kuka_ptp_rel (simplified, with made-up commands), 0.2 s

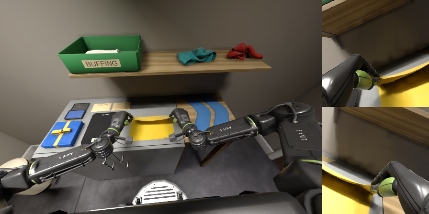R joints 75 45 -120 126 -27 -71 127, 466 -93 885, 56 32 -77, 81 0 59, 0, tips 12 38 125, 17 50 125, 6 45 63, -10 43 56, -22 42 51. L joints 33 55 -71 125 -29 -53 102, 474 133 883, 58 -31 -76, -80 -1 -60, 0, tips 14 -41 125, 17 -52 126, 6 -45 63, -10 -43 56, -22 -42 51. Torso joints 413. Base. Camera 101 -6 1380, 67 -5 -74, -8 -100 0

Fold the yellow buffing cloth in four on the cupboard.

R: PTP_REL {A1 -2.98, A2 -0.32, A3 -1.80, A4 1.21, A5 -5.50, A6 -4.11, A7 0.54}
L: PTP_REL {A1 -4.11, A2 0.64, A3 -0.37, A4 1.15, A5 -7.18, A6 -0.76, A7 2.97}
